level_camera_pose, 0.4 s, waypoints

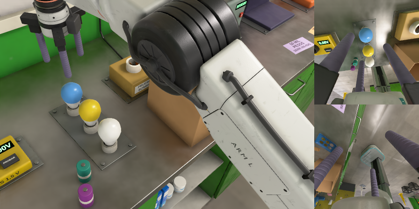R 706 451 874, 0 100 0, 91 0 41, 116. L -185 519 624, 7 100 3, 65 -7 76, 82. Camera 1595, 7 72 69, 100 -10 0
R676613469500600500591500541116 L454630406507600503565493576082

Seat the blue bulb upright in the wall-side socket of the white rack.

R677613468500600500591500541116 L454629406507600503565493576082
